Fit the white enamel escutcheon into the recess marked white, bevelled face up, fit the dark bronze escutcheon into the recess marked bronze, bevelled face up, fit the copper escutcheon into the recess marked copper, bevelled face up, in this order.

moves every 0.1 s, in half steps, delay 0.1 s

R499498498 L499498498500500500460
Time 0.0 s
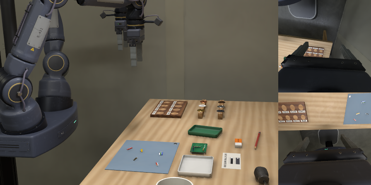C514 R496563619500600500483500401110e430495579 L480560711500600500517500598110e403490699

L506498493500504500460
R496500499 L521500485500512500460
R496500499 L543504475500522500460
L562508466500530500460
L573514456501536498465
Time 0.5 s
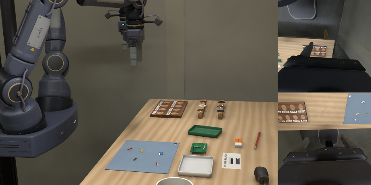C514 R496563619500600500483500402110e430495579 L487561707499600500529500596071e409490700

L580520452501538498500
L583524451500540500500
L582528453500542500500
L582532453501542498500
L580534452501542498500
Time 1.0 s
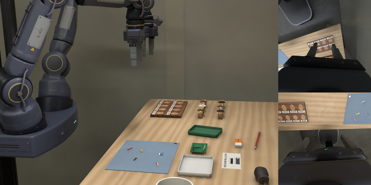C514 R496563619500600500483500402110e430495579 L513568694499600500565500576042e436496701

L580536454501540498500
L580540454499542498500
L577542455499542498500
L577544455501542498500
L575546457501540498500
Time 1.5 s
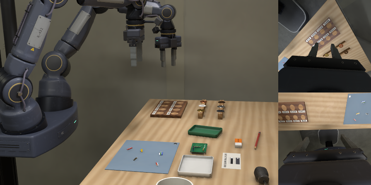C514 R496563619500600500483500402110e429495579 L533579682500600500588500547042e455504698

L575548457501540498500
L574554459501542498500
L570558460500542500500
L565562460500542500500
L562566464501542498500
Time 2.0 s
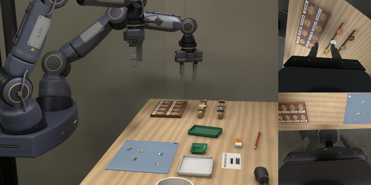C514 R496563619500600500483500402110e429495579 L555596670499600500600501506042e480527687

L552566471501538498500
L540566478501532498500
L525556486501526498500
L510538493499518498500
L503520497499510498500
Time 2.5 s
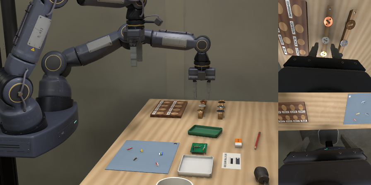C514 R496563619500600500483500402110e429495579 L565612665499600500597501478042e488543680

L498510499501506498500
hold
hold
L498498499
hold
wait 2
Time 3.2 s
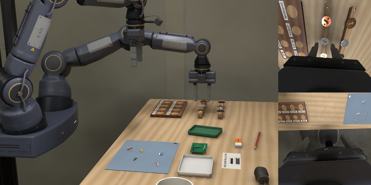C514 R496563619500600500483500402110e429495579 L565614665500600500597500475042e489544680

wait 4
L496496499
L494496498
hold
hold
L498498499
L498506499
L496514499
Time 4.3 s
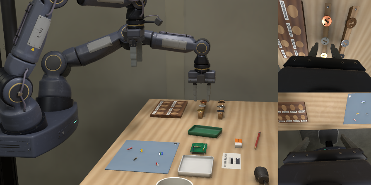C514 R496563619500600500483500402110e429495579 L565613665500600500597500475042e488543680

L496520499
L498518501
L498514501
L498510499
L497506497
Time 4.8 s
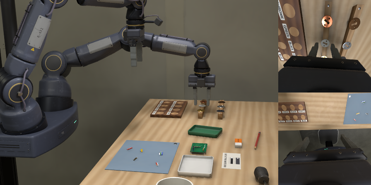C514 R496563619500600500483500402110e429495579 L565618665500600500597500475042e489545681

hold
hold
L498498499
hold
hold
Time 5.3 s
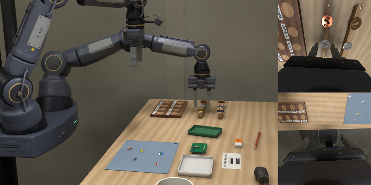C514 R496563619500600500483500402110e429495579 L565619665500600500597500475042e489545681

L496498499500500500479
hold
hold
hold
hold
hold
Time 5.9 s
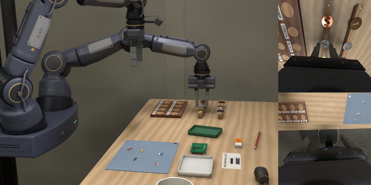C514 R496563619500600500483500402110e429495579 L565619665500600500597500475031e489545681

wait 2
L490482505498500499500
L480468513494500500500
L458464530489498503500
L437468546486500504500
L422476561486500504500
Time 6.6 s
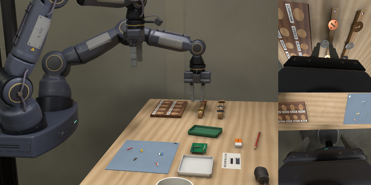C514 R496563619500600500483500402110e429495579 L559614670499600494597500476031e486539687

L417486564484500504500
L414496567484500504500e441462583
L415502565484500506500
L423508559486500504500
L436512548489500503500
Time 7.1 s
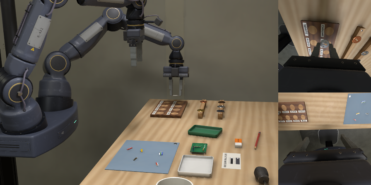C514 R496563620500600500483500402110e429495579 L535613689495598479597500476031e467523712

L453514534491500504500
L471514521493500502500
L485510508
L493504502
L498500499500500500500
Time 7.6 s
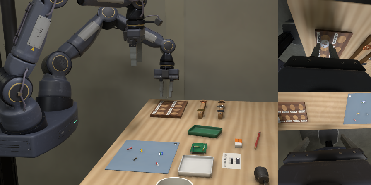C514 R496563619500600500483500402110e429495579 L528616695494596474597500476031e462523717

hold
hold
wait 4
L498506499
L499514502
L499518502
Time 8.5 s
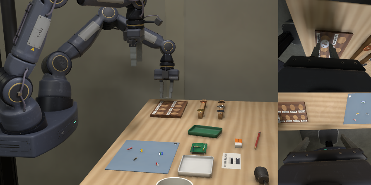C514 R496563619500600500483500402110e429495579 L528617695494596474597500476031e463523717

L499516502
L498512499
L498506499
L498504499
L498502499
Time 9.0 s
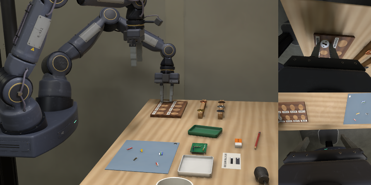C514 R496563619500600500483500402110e429495579 L528621695494596474597500476031e464526718

L498500501
L499500504
L499498504
L499498504
hold
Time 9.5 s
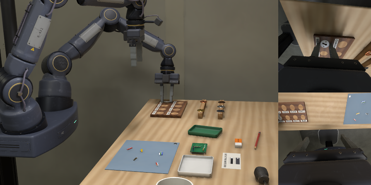C514 R496563619500600500483500402110e429495579 L529622696494596474597500476031e464526718

L498498499500500500510
hold
hold
hold
hold
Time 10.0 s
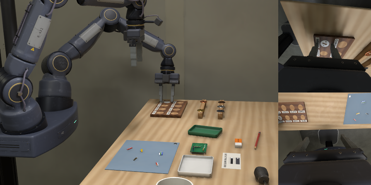C514 R496563619500600500483500402110e429495579 L529622697493596474597500476041e464526718

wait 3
L502482501507506496500
L511464499517510490500
L529452492527516485500
L551448488534520483500
L574454482537522479500
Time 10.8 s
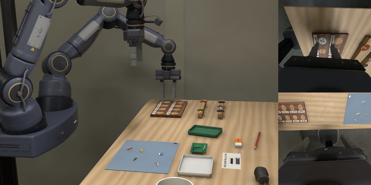C514 R496563619500600500483500402110e429495579 L534614696500599489594496466041e465520711

L588466477540524478500
L596476471540524478500
L599484468540524478500
L596492469535522479500
L599496468533520480500
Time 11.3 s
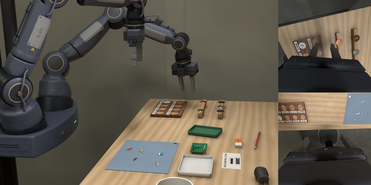C514 R496563619500600500483500402110e429495579 L559607689521595522583495445041e477524693

L596502469530518482500
L594508469528516483500
L585514470523514486500
L570518474517510490500
L547520482510506493500
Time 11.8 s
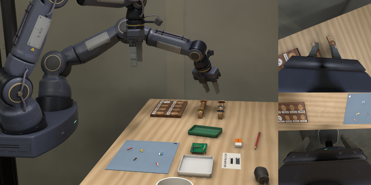C514 R496563619500600500483500402110e429495579 L582608681537585539574499433041e487538678

L526520489505504495500
L511512497
L502506499
hold
hold
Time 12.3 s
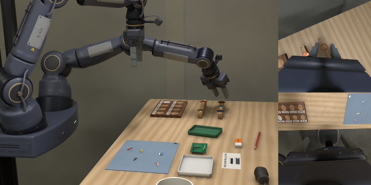C514 R496563619500600500483500402110e429495579 L590613679541581542572500430041e490549671

hold
hold
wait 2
L496508501502498501500
L496516501502494501500
L498520501500492500500
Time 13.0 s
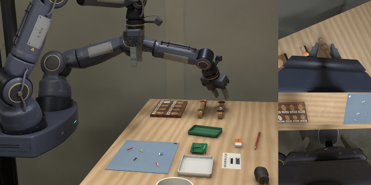C514 R496563619500600500483500402110e429495579 L589614679540581543573501431041e491550671

L498516501501494498500
L498514501
L498510499
L496506499
L496502499
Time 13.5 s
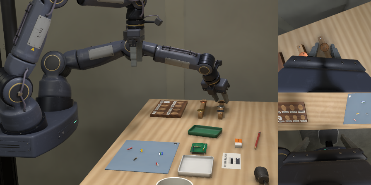C514 R496563619500600500483500402110e429495579 L590619679539581544575500434041e492554670

hold
hold
L496498499500500500480
hold
hold
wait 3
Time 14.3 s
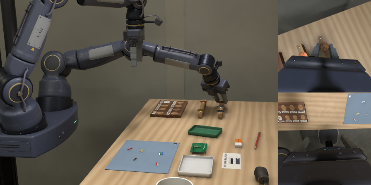C514 R496563619500600500483500402110e429495579 L590619679539581544575500434031e492554670

hold
hold
L490484499498500501500
L477470500495500503500
L454464501492500506500
L430466505491500510500
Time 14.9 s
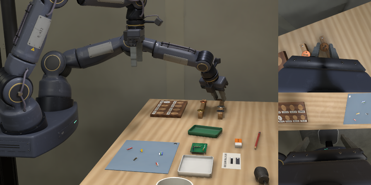C514 R496563619500600500483500402110e429495579 L587615679538582542575500434031e491550671

L413474506489498509500e462414554
L405484506488498511500e457424556
L400490507488500511500
L398492506488500511500
L398498506488500513500
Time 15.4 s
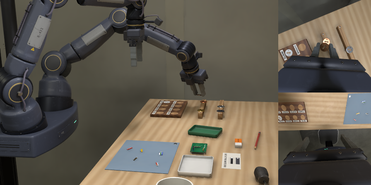C514 R496563619500600500483500402110e429495579 L562610681530589534575500434031e479526685

L398502506486500513500
L400506507488500511500
L400510507488498511500
L411514506489498509500
L424516503489500509500
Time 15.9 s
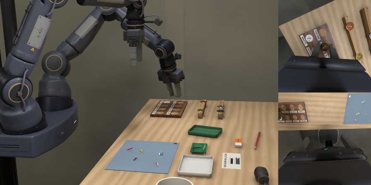C514 R496563619500600500483500402110e429495579 L534612684520595523575500434031e464511697

L446516501493500509500
L466514501496500505500
L485510500
L494506500
hold
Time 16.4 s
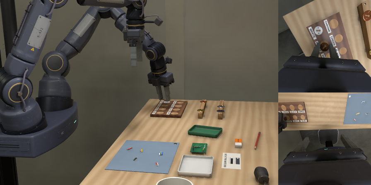C514 R496563619500600500483500402110e430495579 L526616684517597519575500434031e461509699

hold
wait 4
L500506500
L500514500
L500516500498500499500
L500514500
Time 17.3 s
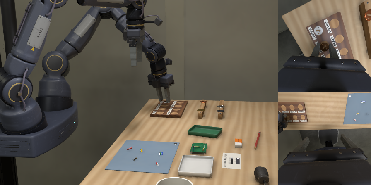C514 R496563619500600500483500402110e429495579 L526618685516597519575500434031e462510699

L500510500
L498508499
L498506499
hold
L500500500
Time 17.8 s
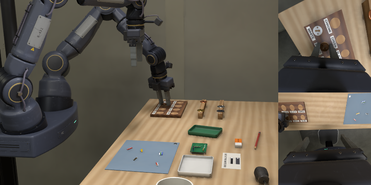C514 R496563619500600500483500402110e429495579 L526621685517597518575500434031e464512699

L501500502
L501498502
L501498502
hold
L500498500500500500510
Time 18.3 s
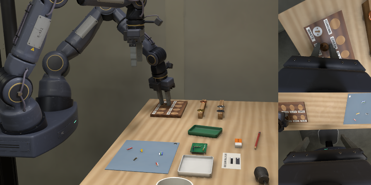C514 R496563619500600500483500402110e429495579 L527622685517597518575500434031e464512699

hold
L498498499
hold
hold
hold
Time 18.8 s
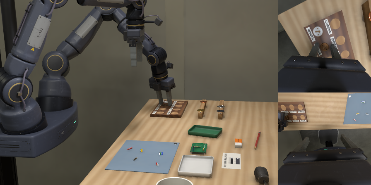C514 R496563619500600500483500402110e429495579 L527622686516597518575500434041e464512700

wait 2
L501480498500496500500
L509462498500490500500
L531448494498482501500
L554446493497478503500
L577458491497474503500
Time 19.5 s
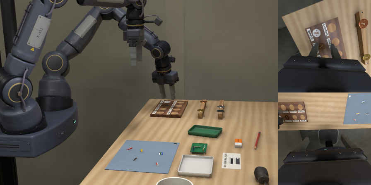C514 R496563619500600500483500402110e429495579 L534612685513597519582500443041e465512698

L594474490496472501500
L601488487496472501500
L601500489498472501500
L590510490498474501500
L579514491498478499500
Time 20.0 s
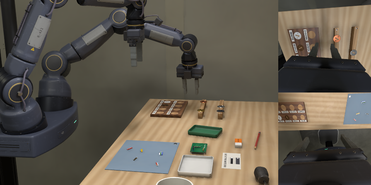C514 R496563619500600500483500402110e429495579 L560610682505598517594501467041e483532688

L554516494498484499500
L532516497499490498500
L515508498501494498500
L502502499
L498500499
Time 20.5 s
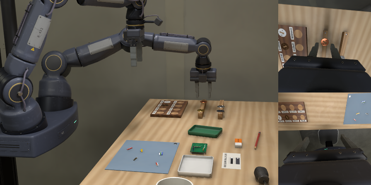C514 R496563619500600500483500402110e429495579 L569614681504598517597501475041e489546681

hold
hold
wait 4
L496506499
L498516499
L498520499
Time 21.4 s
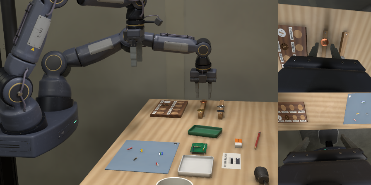C514 R496563619500600500483500402110e429495579 L569615681504598517597500475041e489547681

L498518499
L496514499
L496508499
L496504499
L498502499
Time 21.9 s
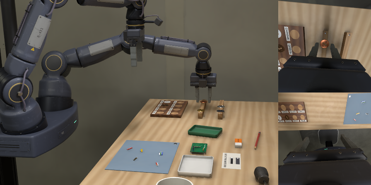C514 R496563619500600500483500402110e429495579 L569619681504598517597501475041e490548681

L498500499
hold
hold
L496498499498500499480
hold
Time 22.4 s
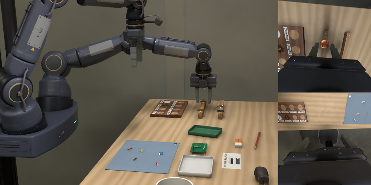C514 R496563619500600500483500402110e429495579 L569620681504598517597500475041e490549681

hold
hold
hold
hold
hold
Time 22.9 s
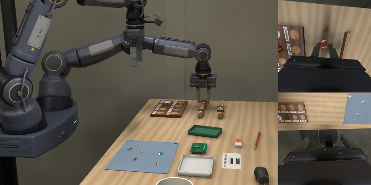C514 R496563619500600500483500402110e429495579 L569620682504599516597500475031e490548682

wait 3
L490482493498500499500
L480468484494500500500
L460464466489500501500
L440468448486500504500
L425476435484500504500e466436530
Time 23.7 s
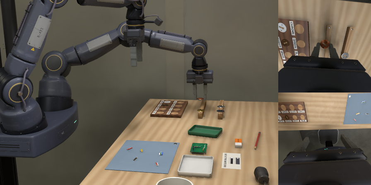C514 R496563619500600500483500402110e429495579 L561613675503600509597499475031e485536686

L419486427484500506500
L415496426482500505500
L417502426482500505500
L423508434484500506500
L435512442486500504500
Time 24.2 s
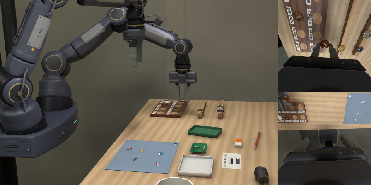C514 R496563619500600500483500402110e429495579 L540613656499600494597500475031e476523692

L456514458489500503500
L472514475493500502500
L485510487496500501500
hold
L498500499
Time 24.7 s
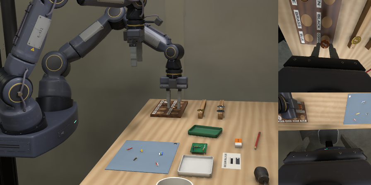C514 R496563619500600500483500402110e429495579 L533616650497599488597500476031e475522693

hold
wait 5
L499506502
L499514502
L499518502
L499516502
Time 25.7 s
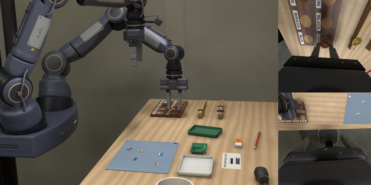C514 R496563619500600500483500402110e429495579 L533618650497599488597500475031e475523693

L499512502
L498508499
L498504499
L498502499
L499500502
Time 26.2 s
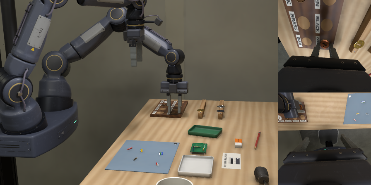C514 R496563619500600500483500402110e429495579 L534622651497599488597500475031e477524693

L499500504
L499498504
L499498504
hold
L498498501500500500510
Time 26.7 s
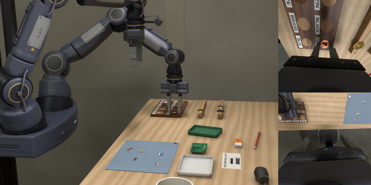C514 R496563619500600500483500402110e429495579 L534622651497599488597500475031e477525693

L498498499
hold
hold
hold
hold
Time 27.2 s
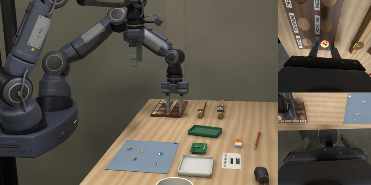C514 R496563619500600500483500402110e429495579 L534622652497599488597500475041e477525694

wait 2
L498482499502500499500
L499464502504500499540
L500444508507500498540
L501430517507500498540
L505418526509500498540
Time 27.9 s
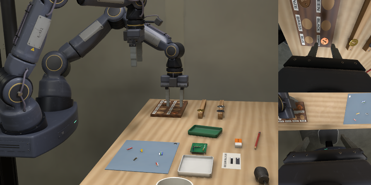C514 R496563619500600500483500402110e429495579 L534611654499600492597499475059e473519693

L505418533511500499540
L507426535509500498537
L505440533507500498500
L506458524
L502474515504500499500
